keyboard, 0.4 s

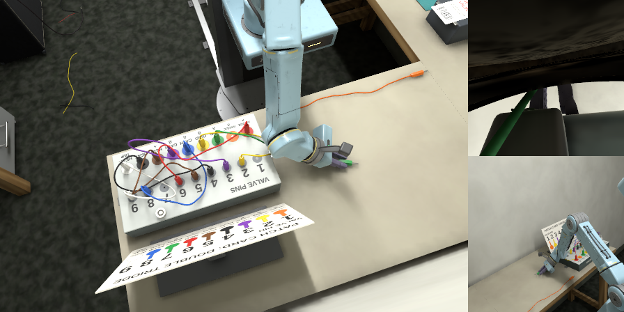R 228 765 322, 82 56 -11, 14 0 99, 13. Camera 780, -6 91 42, 100 7 0

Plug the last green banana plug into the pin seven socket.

> a26 r77 w6 k16 q5 j3 x13
